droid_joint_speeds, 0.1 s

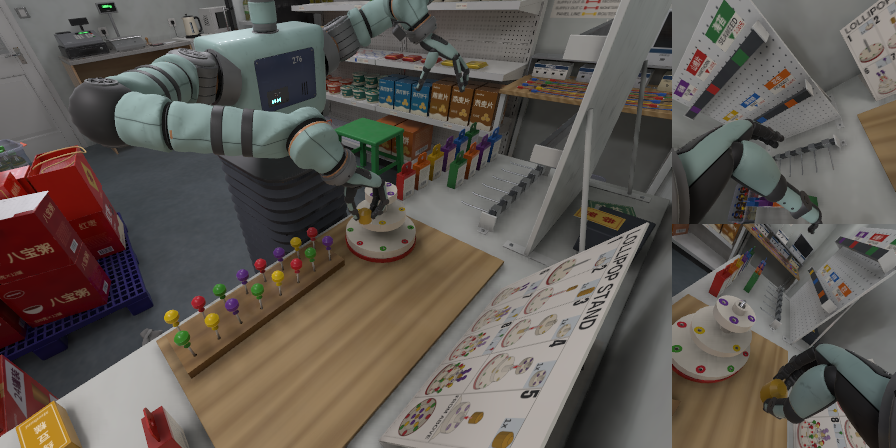R joints 82 67 -81 104 116 -48 -5, 493 -148 212, 0 0 -100, 43 90 0, 18, tips 13 21 105, 18 52 105, 4 51 105. L joints 111 74 -84 130 117 -115 147, 420 201 357, 0 0 -100, -87 -50 0, 81, tips 13 10 103, 18 -89 104, 3 -90 105. Torso joints 295. Base. Camera 838 -525 577, -60 52 -61, 69 72 -7

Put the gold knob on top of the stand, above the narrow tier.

[0.24, -0.24, -0.07, 0.03, 0.44, -0.19, -0.57, 0.96, 0.000, -0.021, 0.010, 0.000, 0.011, 0.010, 0.000, 0.011, 0.011, 0.01, 0.01, 0.00, 0.00, 0.01, -0.01, 0.00, 0.00, 0.000, 0.000, 0.000, 0.000, 0.000, 0.000, 0.000, 0.000, 0.000, -0.004, 0.000, 0.000, 0.00]
